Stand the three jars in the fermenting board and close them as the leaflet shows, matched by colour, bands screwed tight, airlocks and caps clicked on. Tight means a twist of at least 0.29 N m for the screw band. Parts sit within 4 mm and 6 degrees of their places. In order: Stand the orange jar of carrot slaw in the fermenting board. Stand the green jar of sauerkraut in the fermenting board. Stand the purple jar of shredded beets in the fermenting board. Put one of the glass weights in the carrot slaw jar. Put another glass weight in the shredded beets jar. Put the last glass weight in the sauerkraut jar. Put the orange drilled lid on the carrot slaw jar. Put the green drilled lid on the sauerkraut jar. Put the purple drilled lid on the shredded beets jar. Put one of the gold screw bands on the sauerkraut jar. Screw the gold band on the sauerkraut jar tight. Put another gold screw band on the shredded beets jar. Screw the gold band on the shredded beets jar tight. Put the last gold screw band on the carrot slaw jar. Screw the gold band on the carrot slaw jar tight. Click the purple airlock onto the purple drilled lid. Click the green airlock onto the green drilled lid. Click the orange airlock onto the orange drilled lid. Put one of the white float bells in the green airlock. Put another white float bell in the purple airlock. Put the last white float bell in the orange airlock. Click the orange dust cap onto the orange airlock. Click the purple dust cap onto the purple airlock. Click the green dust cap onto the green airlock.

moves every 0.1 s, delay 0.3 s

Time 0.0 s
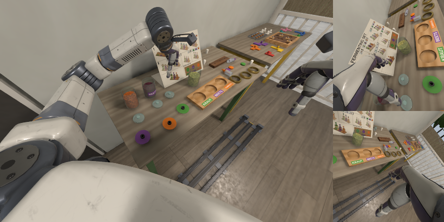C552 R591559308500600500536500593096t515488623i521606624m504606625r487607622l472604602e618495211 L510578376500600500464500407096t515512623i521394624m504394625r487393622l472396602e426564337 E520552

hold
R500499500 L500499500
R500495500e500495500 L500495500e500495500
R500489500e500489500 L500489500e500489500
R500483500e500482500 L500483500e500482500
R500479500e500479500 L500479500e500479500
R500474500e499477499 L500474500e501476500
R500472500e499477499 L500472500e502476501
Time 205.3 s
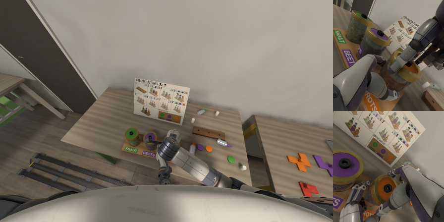C552 R508660316502600501511499599096t515488623i524602626m506605625r490540565l478539558e580632255 L507677314557534575579500439078t515498625i524405626m507406625r490458556l478458551e447632209 E500552

R500499499499443500500i500503499
R500500499499443501500i500503499
R501500500498444501500
R502500501498445500500
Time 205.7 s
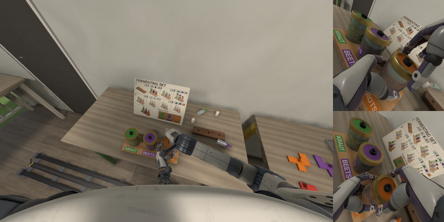C552 R508660316503600501438501579096t515489623i524603625m506605625r490540566l478539560e601619267 L506677314557534575579500439078t515498625i524405626m506406625r490458556l478458551e447632209 E500552

R501499502499446500500i501500500
R500499501499445500500i500499500
R499499501498444500500
R499500501498443500500
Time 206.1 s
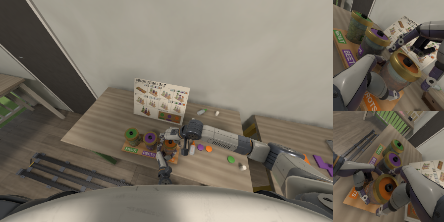C552 R509661316503600501401502515096t515489623i524606624m506605625r490540566l478539560e606603284 L506677314557534575579500439078t515498625i524405626m506406625r490458556l478458551e447632209 E500552

R500500500498443500500
R501501500498443499500
R501500500499443499500
R500500500499443499500i501502499
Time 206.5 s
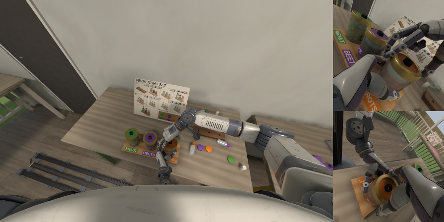C552 R508660316501600502418502443096t515489623i523603625m506605625r490540566l478539560e595599297 L507677314557534575579500439078t515498625i524405626m506406625r490458556l478458551e447632209 E500552

R500500500499443498500i502503499
R499500501500443498500
R499500501500443499500e458486516
R499500500500443499500i500502499e462479516
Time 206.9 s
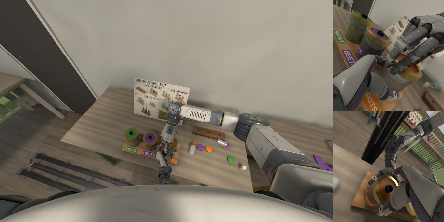C552 R508660316500600501481501402096t515489623i523602626m506605625r490540566l478539560e577596307 L507677314557534575580500439078t515498625i524405626m506406625r490458556l478458551e447632209 E500552

R500500499500443498500e465474516
R500500500500443498500
R500500500499452499500e477479510
R500500500499472499500i500504499
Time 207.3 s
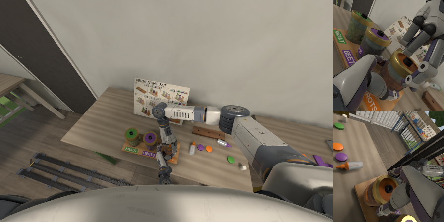C552 R508661316501600502564501423096t515489623i524602626m506605625r490540566l478539560e562588313 L507678314557534575579500439078t515498625i524405626m506406625r490458556l478458551e447632209 E500552

R500499500i500505498
R500500500500499500500i500504499
hold
hold
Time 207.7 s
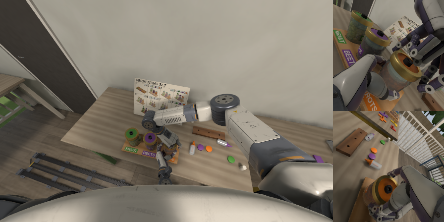C552 R508660316502600501591499458096t515489623i524603625m506605625r490540566l478539560e556582316 L507677314557534575579500439078t515498625i524405626m506406625r490458556l478458551e447632209 E500552

Rt500505501i500497501m500497500
Rt500509501i500488501m500488500
Rt500509501m500489500
Rt500507501i500497500m500495500
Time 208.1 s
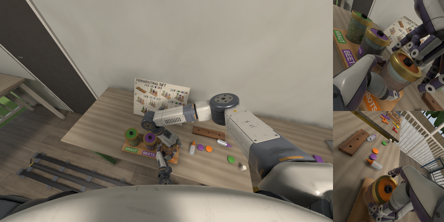C552 R508660316501600501591499458096t515489623i524605625m506605625r490540566l478539560e556582316 L507677314557534575579500439078t515498625i524405626m506406625r490458556l478458551e447632209 E500552

hold
Rt501519502i499495501m500493500r500500498l501501498
Rt501532500i499487501m500485499r500500497
Rt502542497i499481501m500480498l501501497
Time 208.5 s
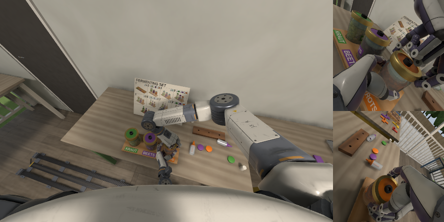C552 R508660316501600501591499458085t515496624i524596626m506596625r490540566l478539560e556582316 L507677314557534575579500439078t515498625i524405626m506406625r490458556l478458551e447632209 E500552

Rt502540497i499483501r500500497
Rt501538497r500500497l500500498
Rt501536498i499485501m500482499r500500497l500500498
Rt501534498m500483499r500500497l500500498
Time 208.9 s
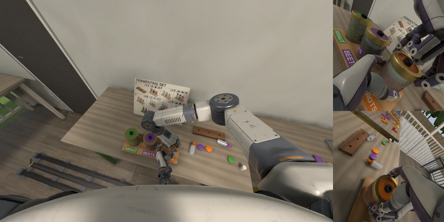C552 R508660316501600501591499458081t515499625i524595626m506595625r490540562l479540556e556582316 L507677314557534575579500439078t515498625i524405626m507406625r490458556l478458551e447632209 E500552

R501500499500501500500t501533499i499486501r500500497l500501498
R501500499500517500500t501532499l500501498
R501500499500538500500m500484499r500501498l500501498
R502501500500553501500l500501498e523513494
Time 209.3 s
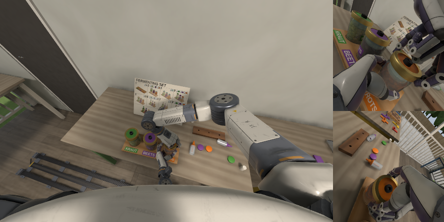C552 R508660316501600501590500456081t515499625i524595626m507595625r490540559l479541554e556582316 L507677314557534575579500439078t515498625i524405626m507406625r490458556l478458551e447632209 E500552

R502501500501557501500r499501498
R501500500501557501500t501531499i498487501r499501499
R501500500501557501500e540512489
R501501500501557501500 Lt503468498i498516501m499517499
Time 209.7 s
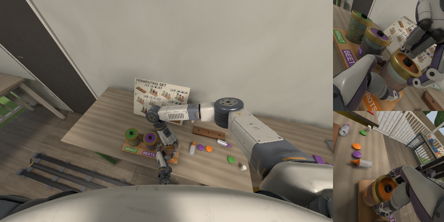C552 R508661316501600501550500413081t515499625i524595626m507595625r490541557l478542552e564587313 L507677314557534575579500439078t515498625i524405626m507406625r490458556l478458551e447632209 E500552

R501501500501558501500r500502499l500500499
R501500500501557501500e550508479
R501500500502558501500
R501500500502557501500 L500500500500500500500
